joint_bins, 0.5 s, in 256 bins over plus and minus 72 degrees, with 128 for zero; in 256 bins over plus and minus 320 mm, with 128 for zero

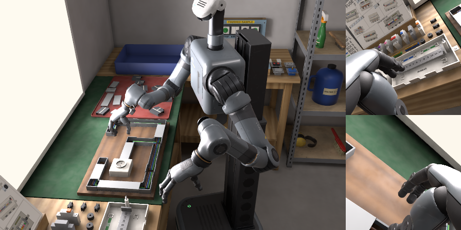R joints 18 24 -47 119 1 -102 69, 479 -71 885, -11 3 -99, 96 -27 -11, 47, tips 17 16 124, 26 79 125, 6 79 124, -13 40 67. L joints -25 29 55 140 65 -99 -9, 298 503 1024, 0 0 -100, -100 0 0, 96, tips 17 13 122, 29 -106 123, 6 -107 125, -18 -107 121. Torso joints 673. Base. Camera 438 1307 1839, -13 -83 -54, -98 17 -4

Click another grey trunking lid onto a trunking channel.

115 151 156 129 144 150 109 130 128 128 128 128 128 128 128 128 128 128 128 128 128 128 128 128 128 128 128 255 128 128 128 128 128 128 128 128 128 128 128 128 128 128 128 128
